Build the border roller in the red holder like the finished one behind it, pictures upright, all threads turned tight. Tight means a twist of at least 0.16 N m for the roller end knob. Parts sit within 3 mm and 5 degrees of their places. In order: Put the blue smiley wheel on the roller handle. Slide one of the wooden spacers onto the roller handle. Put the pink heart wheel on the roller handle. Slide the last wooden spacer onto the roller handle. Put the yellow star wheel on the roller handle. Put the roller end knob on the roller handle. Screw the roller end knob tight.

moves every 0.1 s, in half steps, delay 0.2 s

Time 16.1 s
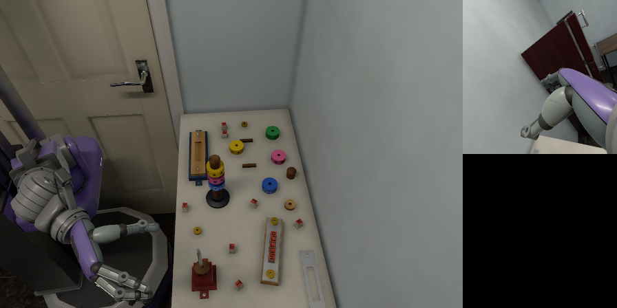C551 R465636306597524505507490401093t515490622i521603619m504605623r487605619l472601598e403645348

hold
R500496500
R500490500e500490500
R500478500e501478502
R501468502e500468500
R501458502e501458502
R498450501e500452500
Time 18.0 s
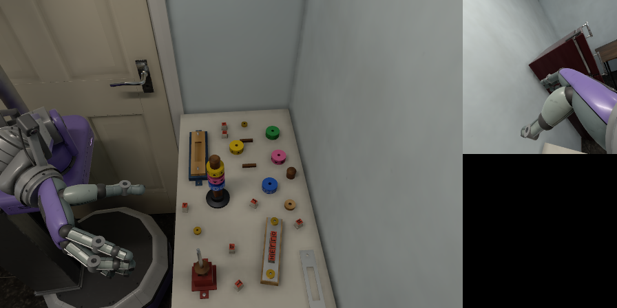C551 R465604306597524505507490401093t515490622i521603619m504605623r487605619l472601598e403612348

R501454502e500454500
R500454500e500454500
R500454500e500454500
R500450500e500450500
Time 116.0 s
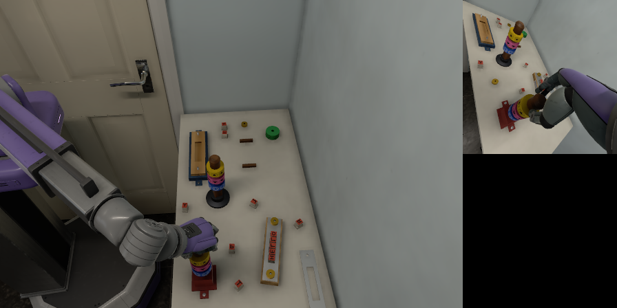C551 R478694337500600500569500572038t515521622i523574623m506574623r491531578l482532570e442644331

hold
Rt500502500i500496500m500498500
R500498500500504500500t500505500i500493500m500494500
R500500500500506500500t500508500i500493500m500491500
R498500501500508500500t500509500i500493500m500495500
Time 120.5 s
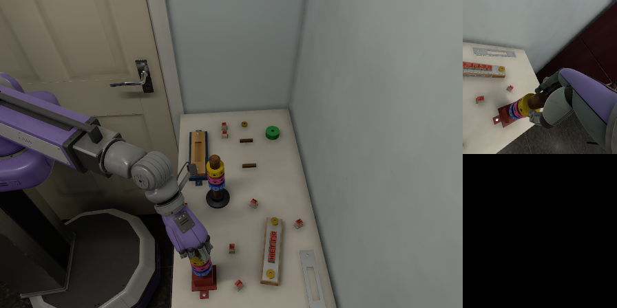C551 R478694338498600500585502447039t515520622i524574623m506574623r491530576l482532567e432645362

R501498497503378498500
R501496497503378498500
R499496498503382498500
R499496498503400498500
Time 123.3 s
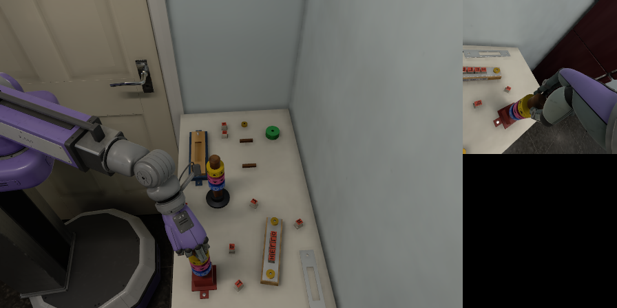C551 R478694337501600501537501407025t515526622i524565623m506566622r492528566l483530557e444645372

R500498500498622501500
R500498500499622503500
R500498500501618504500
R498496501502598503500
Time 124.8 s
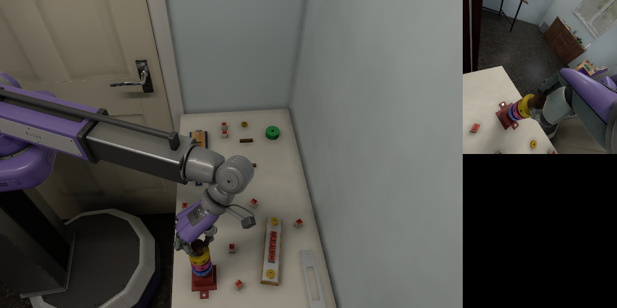C551 R478694337500600500411500454025t515526622i524565623m506567623r492529564l483531556e478645362

R498496501500496500500t501507498i499496499m500497499r500500499
R498496501500486500500t499500500i500499500m500501500r500500501l501500500
R498496501500460500500t500499500i500501500r499500500l499500500
R498496501500430500500r500500499l499500500
R498498501500404500500t500499500i500501500m500501500r500500499l500500501
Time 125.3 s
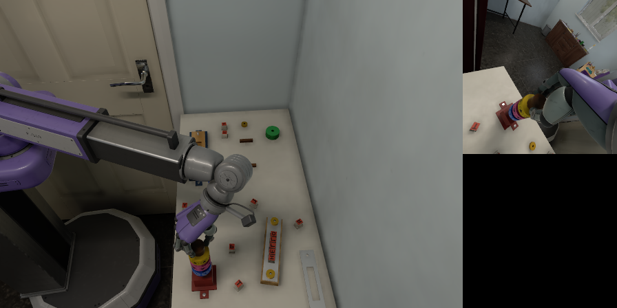C551 R478694337500600500418500443028t515524622i524567623m506568623r492529565l483531556e475644365

R497498499499388498500i500501500l501500500
R497498499499382498500t500495500i500505500m500505500r500500501l501500501
R496498501499378498500t500496500i500507500m500505500r499501507l500499505
R498498501499378498500t500498500i499505500r499501506l500500509
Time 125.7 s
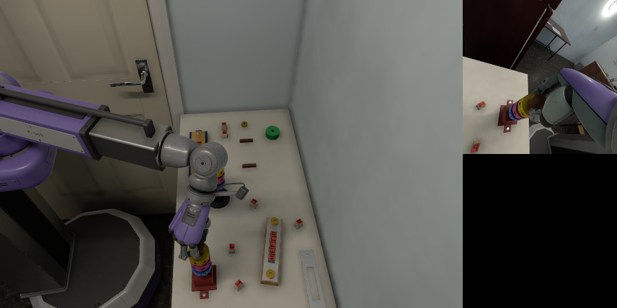C551 R478694337499600501486500401035t515522622i524571623m506571623r492529565l483530556e458644373

R498498501501378497500l500501507
R498498501501378497500r500501503l499502509
R497498499501380497500r500501503
R499496498501380497500r500501503
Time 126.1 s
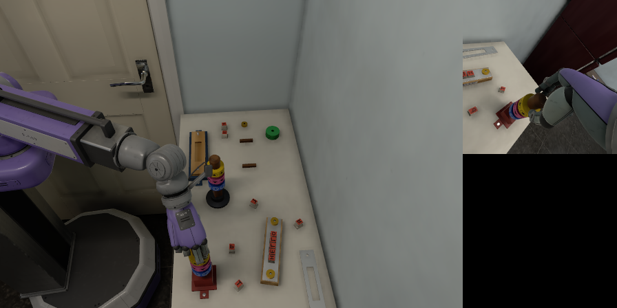C551 R478694337498600501564502423039t515521622i523574623m506574623r492530573l482531566e438644369

R499496498501378497500r499501503
R499496498502378496500r500501503l501501502
R499498498502378496500r500500502
R501498497502376496500
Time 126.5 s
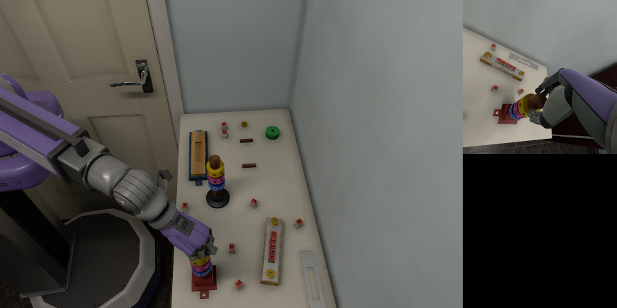C551 R478694337498600500600502495039t515521622i523574623m506574623r492532577l482532570e430644353

R502498499503380498500
R501496497503400498500
R500496500502426499500
R498498501503460501500
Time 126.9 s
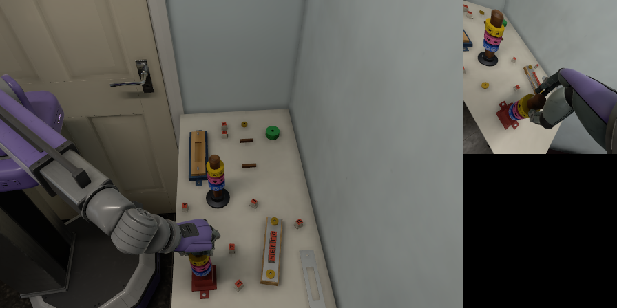C551 R478694337500600499577500564039t515521622i523574623m506574623r492531578l482532570e439644334

R498498501503484501500
hold
hold
hold
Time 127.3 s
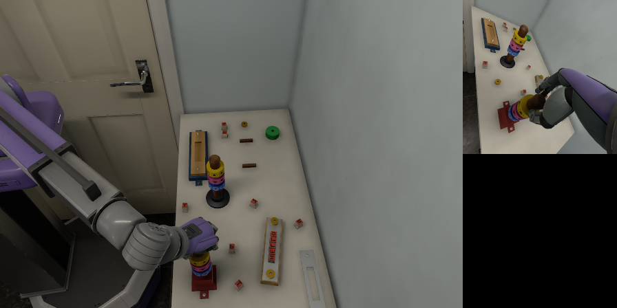C551 R478694337500600500569499573039t515521622i523574623m506574623r492531578l482532570e442644330

hold
R500500500
R500502500
hold
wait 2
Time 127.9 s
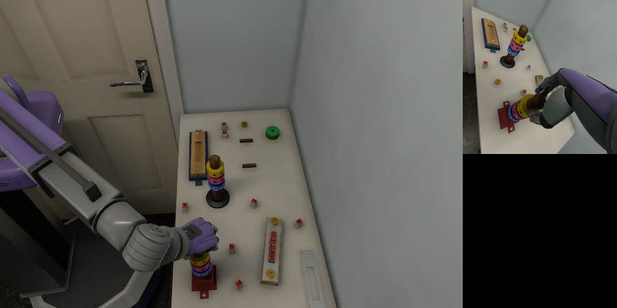C551 R478694337500600501569499573039t515521622i523574623m506574623r492531578l482532570e442645330

R498498501498502501500t500504500i500495500m500496500
R498498501498506501500t500507500i500493500m500493500
R498498501500508500500t500510500i500493500m500490500
R498498501500508500500t500504500i500493500m500495500
R500500500500508500500t500503499i500496499m500499499
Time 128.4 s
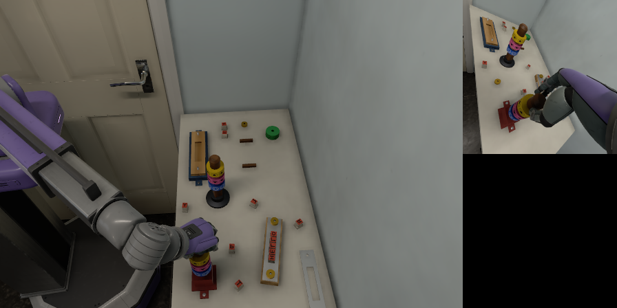C551 R478694337500600500571500570027t515526623i524568623m506568624r492531578l482532570e442645331

R501500502500514500500t501511496i499493498m500495497r500499497l501500498
R498500501500538500500t502520493i499490497m500491496r500499496l501499496
R498500501500566500500t502516495i499493498m500493498r500499496l502499496
R498498501499594498500t503516495i499493498m500493498r500499496l502500496
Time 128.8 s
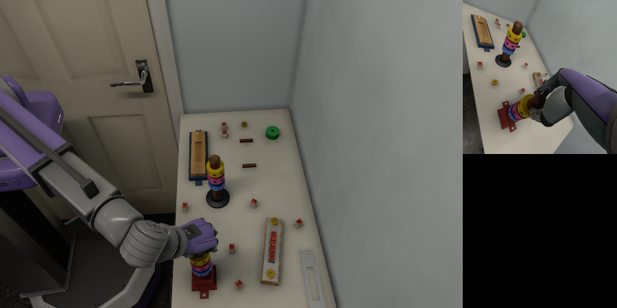C551 R478694337499600500583500556025t514527622i524566623m506567622r492531575l482531567e439645333

R498498501499612498500t503518494i498491498m500492497r500499496l502500496
R498498501499618498500t504519494i498490498m500490497r500499496l501499496
R498498501498620501500t504520493i498489498m500490496r500499496l501499496
R501498502497620499500r500499496l500499496
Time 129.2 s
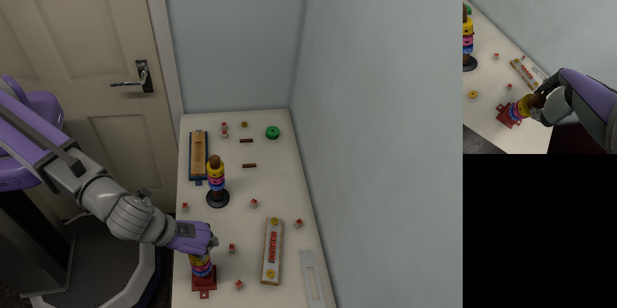C551 R478694337499600501600501494025t515527622i524567623m506567623r492530572l484531563e430645349

R501498502497620499500t503520493r500499496
R501498502497620499500r500499496l500500498
R500498500497620499500
R500498500498620501500m499490497r500500497l501501499
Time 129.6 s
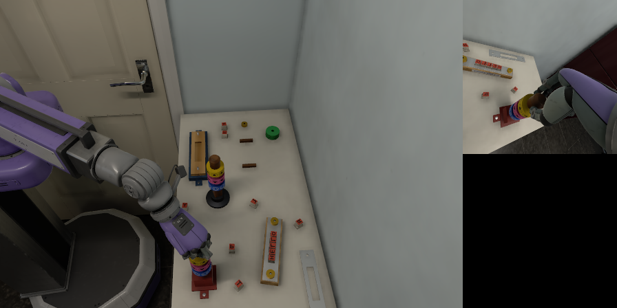C551 R478694337500600501564501423025t515527622i524566623m507567622r492528567l483530558e435645367

R500498500498622501500
R500498500498622501500
R500498500499620503500
R500498500499622503500r499501498
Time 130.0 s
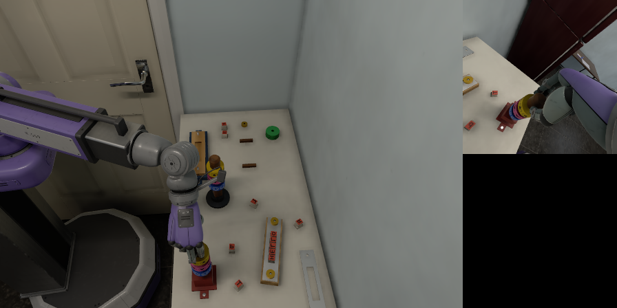C551 R478694337502600500477501403025t515527622i524566623m506567623r492528565l484531557e454645374

R500498500499618503500
R498498501502598503500
R498498501502572503500
R498498501501542502500
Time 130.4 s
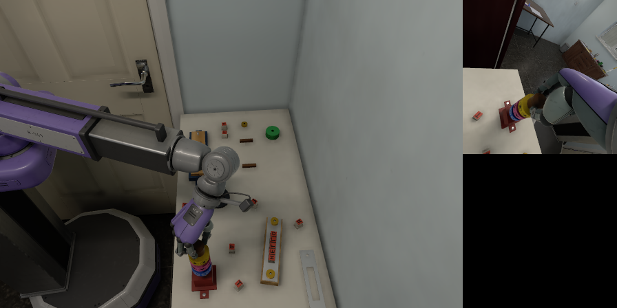C551 R478694337501600499418500443025t516527622i524566623m506567623r492529565l483531557e474645366

hold
hold
hold
R498498501501494502500t501510497i499494499m500495498r500500499l500500501
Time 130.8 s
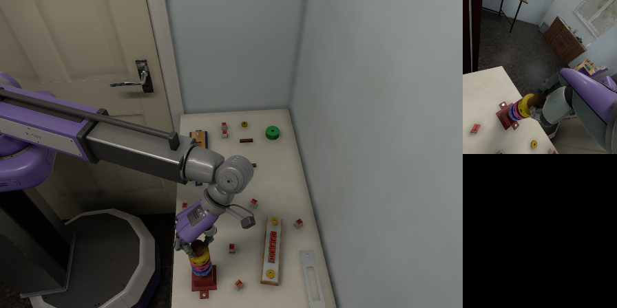C551 R478694337500600499411500454025t516527622i524566623m506567623r492529565l483531557e478645363

R498498501500484500500t499500500i500499500m500501500r500499500l500500501
R498498501500460500500t500499500i500501500r499500500l501500500
R498498501502432499500m500501500r500500499l501500500
R498498501502406499500t500500499i500501500m500501500
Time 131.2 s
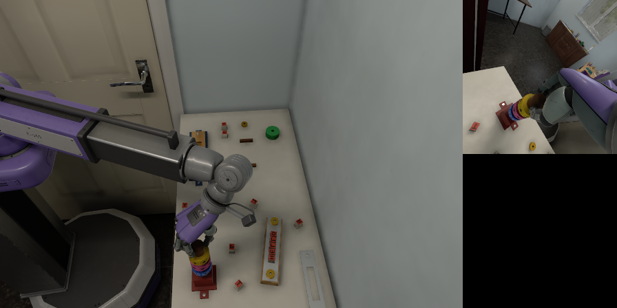C551 R478694337500600500421500438028t516525622i524568623m506568623r492528565l483531557e475645365

R497498499499388498500t500499500i500501500m500501500
R497498499499380498500t500495500i500505500m500505500r500500501l500500501
R498498501499376498500t499495500i500506499r499501506l499500505
R498498501499376498500t499497500l500499507
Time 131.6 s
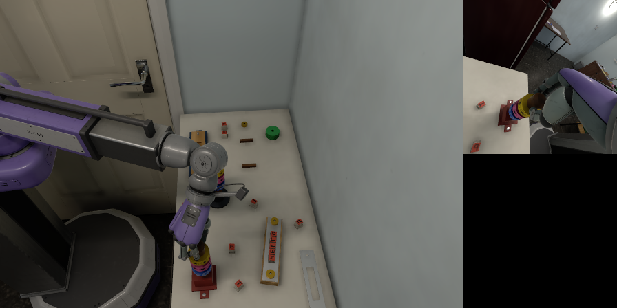C551 R478694337500600501475501403032t516524622i524570623m506570623r492529565l483531557e458645373

R497498499499378498500i500501500l500501507
R497498499501378497500r500501503l500501504
R499496498499378496500r500501503l500501503
R499496498499378496500r500501503
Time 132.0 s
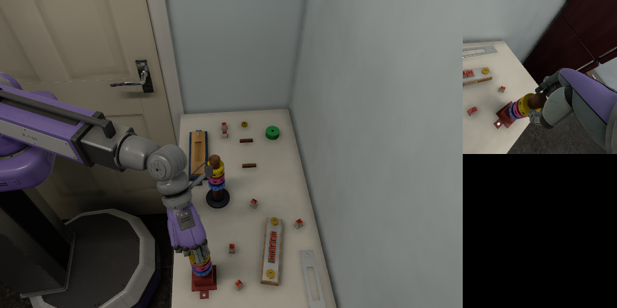C551 R478695338498600501556502417039t515521622i524574623m506574623r491530572l482531564e438645369

R499496498501380497500r500501503l500501502
R499496498501378497500r500501503l500501502
R501496497502378496500l500501505
R501498497503378498500r500500502
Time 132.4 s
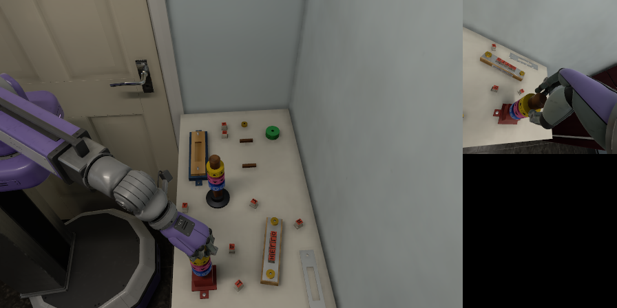C551 R478694338498600499599502485039t515521622i524574623m506574623r491531576l482532566e430645353

R501498497503382498500l500500502
R499498498503400498500l500500502
R500498500502426499500
R498498501503458501500
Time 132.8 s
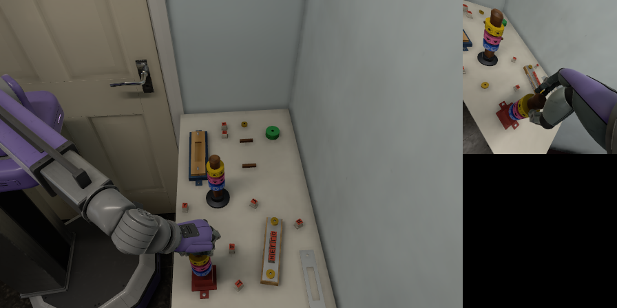C551 R478694337500600499577500564039t515521622i524574623m506574623r491531579l482532570e439645334

hold
hold
hold
R500498500500504500500t500503500i500494500m501497500
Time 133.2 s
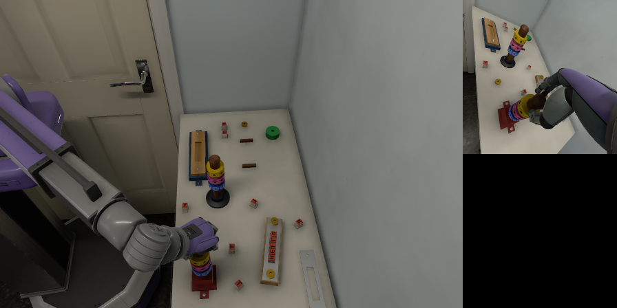C551 R478694337500600500568500573039t515521622i524574623m506574623r491531579l482532571e442645330

R500498500500506500500t500507500i500493500m501493500
R498498501500508500500t500509500i500492500m500490500
R498500501500508500500t500509500i500493499m500495500
R500500500500508500500t500502499i499496499m500499499r500500499
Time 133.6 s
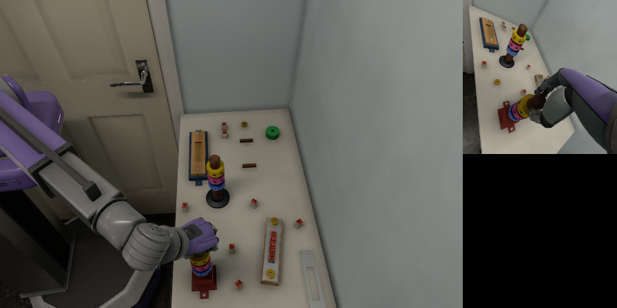C551 R478694337500600501571500570027t515525622i524567623m506568623r491531579l482532571e442645331

R500500500500514500500t502510497i499493499m500495498r500499497l501500498
R498500501498538501500t503518494i498490498m499491497r500499496l501499496
R498498501498568501500t503515495i499492498m499493497r500499496l502499496
R498498501500594500500t503515495r500499496l502499496
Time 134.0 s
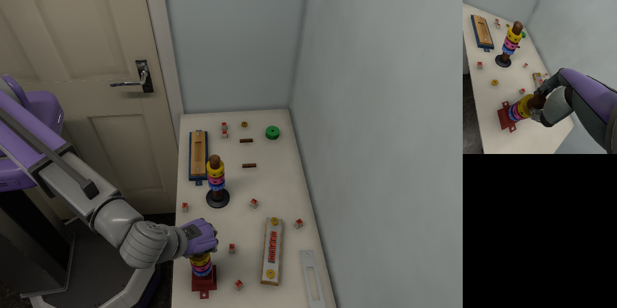C551 R478694337499600500583501556025t514526622i524565623m506567623r491531576l483531568e439645333

R498498501499610498500t503517494i499491498m500493497r500499496l501499496
R498498501499618498500t502519494i498489498m500491497r500499496l501499496
R498498501497622499500t502519494r500499496l501499496
R498498501497620499500i498488497r500499496l501500497
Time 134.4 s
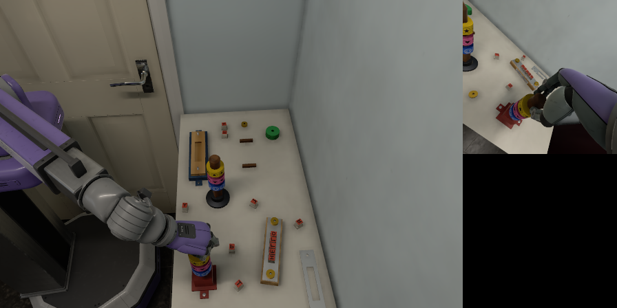C551 R478694337499600501600501494025t515527621i524566623m506567622r492529573l484530563e430645349

R501498502497620499500r500499496
R501498502497620499500i498489497r500499496l500501498
R500498500497620499500
R500498500498622501500t504519494r500500496l500501499
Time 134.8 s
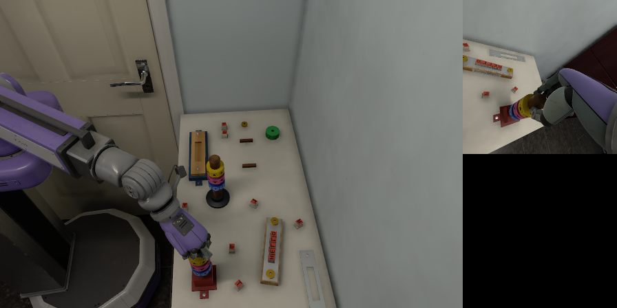C551 R478695337500600501564501423025t514527621i524565623m506567622r492528569l484530559e435645367

R500498500498622501500
R500498500498624501500
R500498500499622503500r500500497l500500499
R500498500499622503500
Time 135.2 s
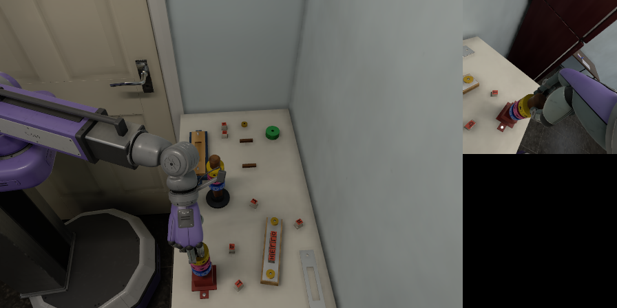C551 R478695337501600500476501403025t515527621i524565623m506567622r492528566l483531557e454645373

R500498500499618503500
R500498500499598503500
R498496501502574503500
R498496501502542503500
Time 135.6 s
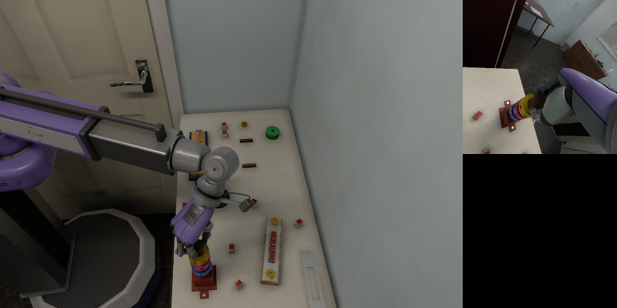C551 R478695337501600499421500438025t515527621i524565623m506567622r492528565l483531556e474645366

R498496501501516502500
hold
Rt502516495i498490498m500493498r500501498
Rt502513496i498492498m500494498
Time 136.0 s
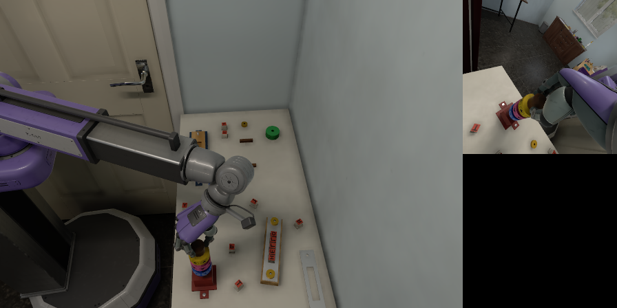C551 R478695337500600500411500454025t515526621i524566623m506567623r492529564l483531556e478645363

hold
hold
R497496499
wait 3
R498496501500494500500t501507498i499496499m500497499r500500499
R498496501500484500500t499500500i501500500m500499500r500500501
R498496501500460500500t500499500i500501500m500501500r499500500
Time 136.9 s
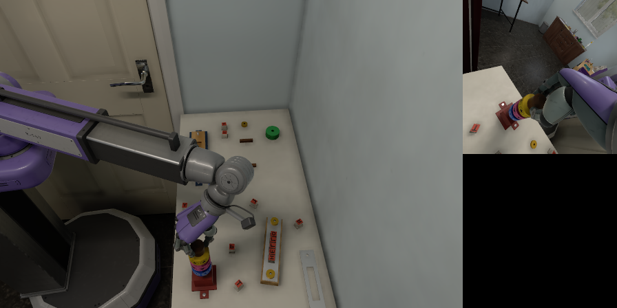C551 R478694337500600500413500452026t515526621i524566623m506567623r492529564l483531556e477645363

R498496501500432500500m500501500r500500499
R498498501499404498500t500499500i499501500m500501500r500500499
R497498499499388498500i500501500m500502500
R497498499499382498500t500496500i500505500m500505500r500500501
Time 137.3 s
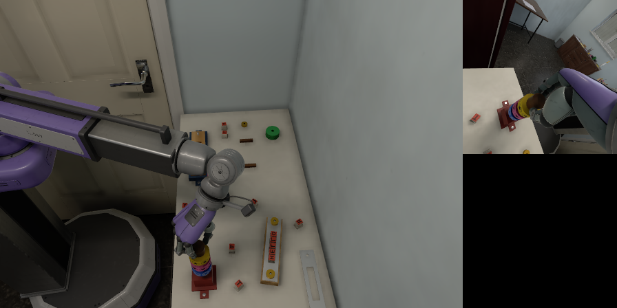C551 R478694337500600500439500421029t515524622i524568623m506569623r492529564l483531556e469645370

R498498501500378500500i500506500r499501505l500500505
R498498501499378498500t500498500i500504500r499501506
R498498501501378497500l499501509
R497498499501380497500r500500506l500500505
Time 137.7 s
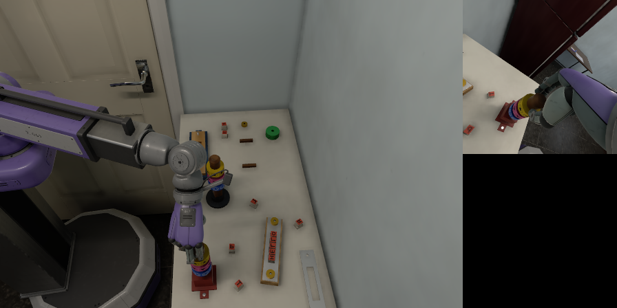C551 R478694337499600501517501402038t515521622i524574623m506573623r492529569l483531560e447645373

R497498499501378497500r500500505l500500506
R497498499499378496500r500501504l500500505
R499496498499378496500r500501503
R501496497501380497500r500501502
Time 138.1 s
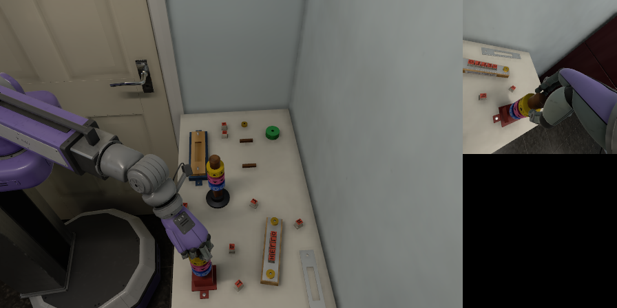C551 R478694338498600500590501456038t515521622i524574623m506574623r492530576l482531568e432645362

R501498497503380498500l500501502
R499498498503378498500
R500498500503380498500
R500498500503402498500l500501501
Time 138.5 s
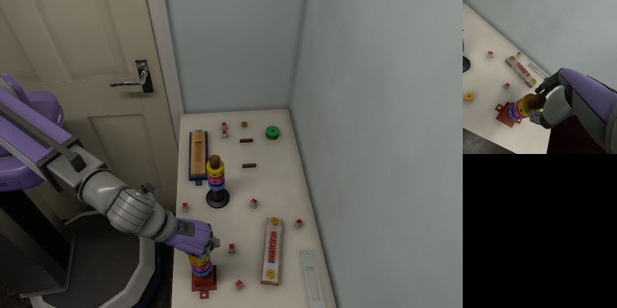C551 R478694337499600499593501536038t515521622i524574623m506574623r492531578l482531570e433645342

R500498500503426501500
R499498498503458501500
hold
hold
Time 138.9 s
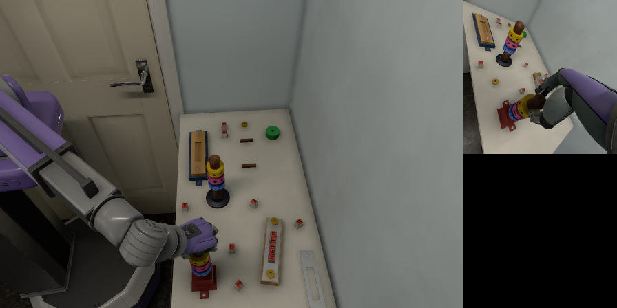C551 R478694337500600500569500573038t515521622i524574623m506574623r492531578l482532570e442645331

R498498501
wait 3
R500500500
hold
R499500503
hold
hold
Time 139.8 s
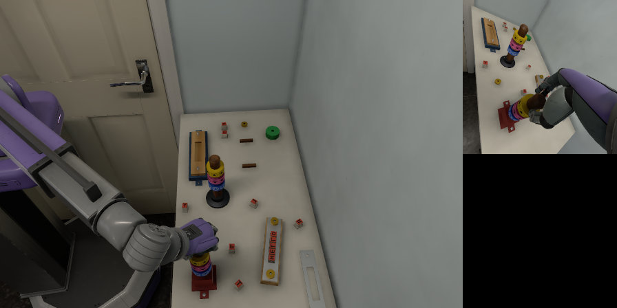C551 R478694337500600500569500573038t515521622i524574623m506574623r492531578l482532570e442645330

hold
R500498500500502500500t500503500i500495500m500497500
R500500500500506500500t500507500i500492500m500493500
R498500501500508500500t500510500m500490500
R497498499500508500500t500504500i500493500m500495500
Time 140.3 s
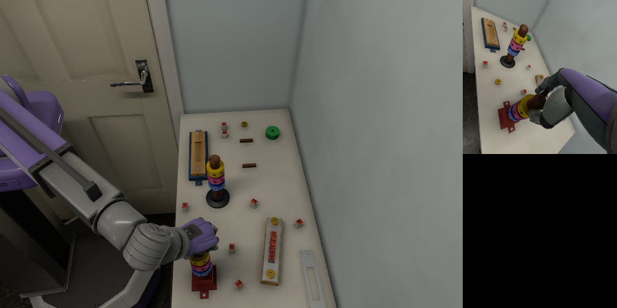C551 R478694337500600500570500571032t515524622i524570623m506571623r492531578l482532570e442645331

R498498501500508500500i500497499m500499499
R500500500500514500500t501511497i499493499m500496498r500500497l501500498
R500500500500538500500t502520493i498490497m500492496r500499496l502499496
R498498501500566500500t503522492i498489497m500490496r500499496
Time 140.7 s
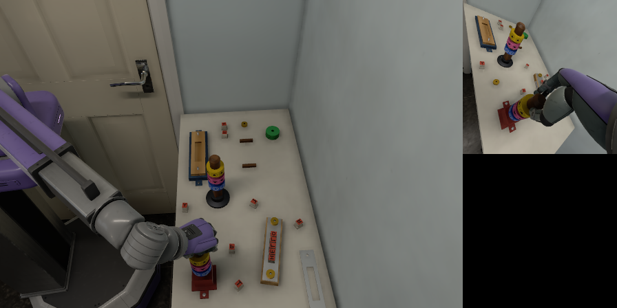C551 R478694337500600501575500567027t514525622i524566623m506567623r492531577l482532570e441645332

R498498501498594501500t504523492i498488497m500489496r500499496l502500496
R498498501497612499500r500499496l502500496
R498498501497618499500i498487497r500499496l501499496
R498498501499620498500r500499496l500499496
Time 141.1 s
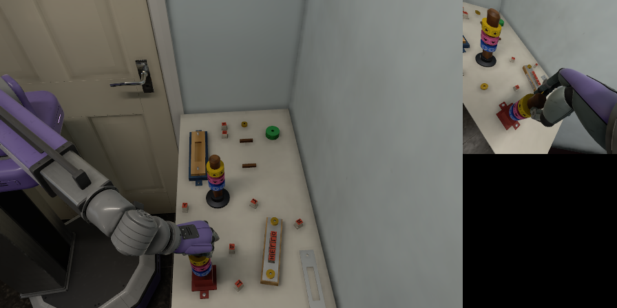C551 R478695337499600501597501524025t514527622i524566623m507567622r492530573l483531565e432645344

R499498503499618498500r500499496l500499496
R499498503497620499500r500499496
R501498502497620499500r500499496l501500498
R500498500497622499500
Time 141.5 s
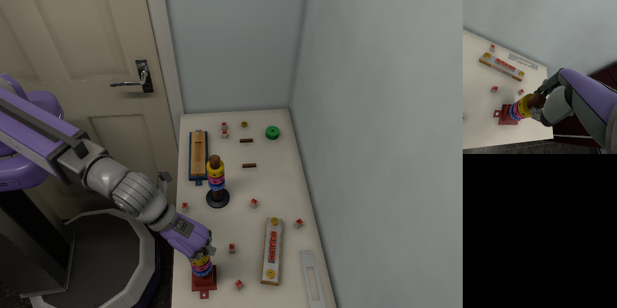C551 R478695337500600502578501438025t514527622i524566623m507567622r492528568l483530559e432645363

R500498500498622501500
R500498500498622501500t504522492r500500497l500501499
R500498500499620503500
R500498500499622503500
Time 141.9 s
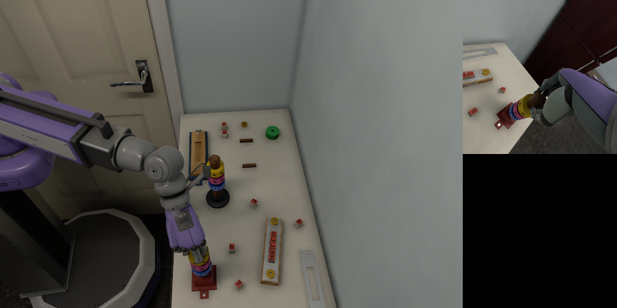C551 R478695337501600501517501402025t514527622i524566623m507567622r492528566l484530558e448645373

R500498500499622503500
R500498500499618503500
R498498501501600504500
R498496501502574503500
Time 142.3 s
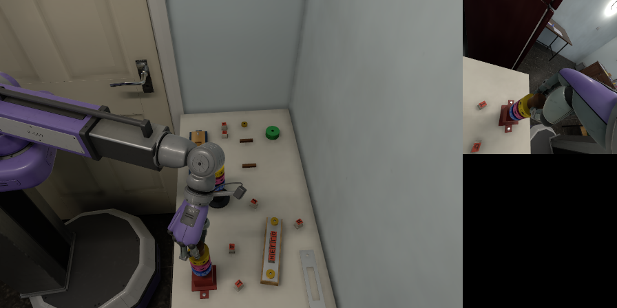C551 R478695337502600500432501427025t515527622i524566623m507567622r492528565l483531556e470645369

R498496501501542502500
hold
hold
hold
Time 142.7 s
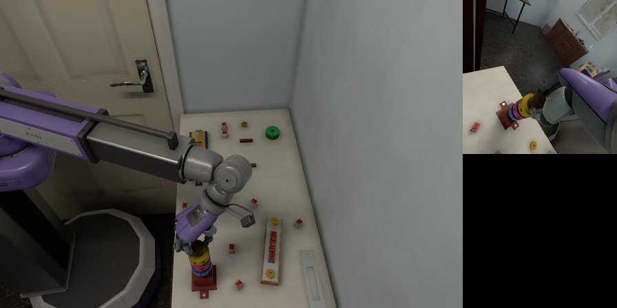C551 R478695337500600499411500454025t515527622i524566623m507567622r492528565l483531556e477645363

hold
hold
Rt505522492r499501498
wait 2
R497496499500494500500t502511497i499493499m499495499r500500499
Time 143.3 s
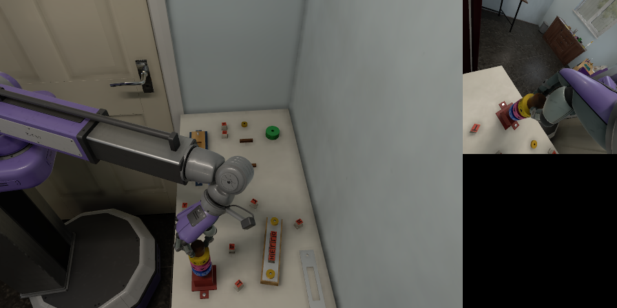C551 R478695337500600500411500454025t516527622i524566623m507567622r492528564l483531556e478645363

R497496499500484500500t499500500i500499500m500501500r500499500
R498496501500460500500i500500499
R498496501500432500500t499499500i500501500m501501500
R498498501500404500500m500501500
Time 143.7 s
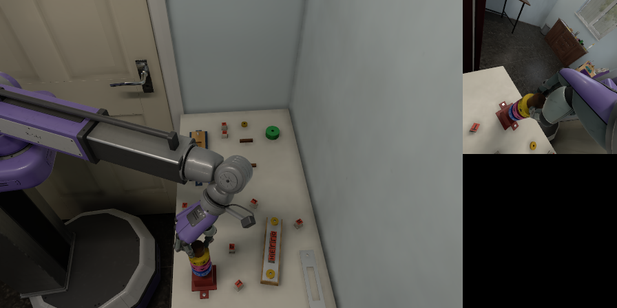C551 R478695337500600500415500447027t516525622i524567623m506568623r492528564l483531556e475645365

R498498501500388500500t499499500i500501500m500501500
R498498501499380498500t499495500i500504500m500505500r500501501l500500501
R498498501499378498500i499507500m500506500r500501505l500500502
R497498499499378498500t499497500i500505500m500504500r500501506l500500507
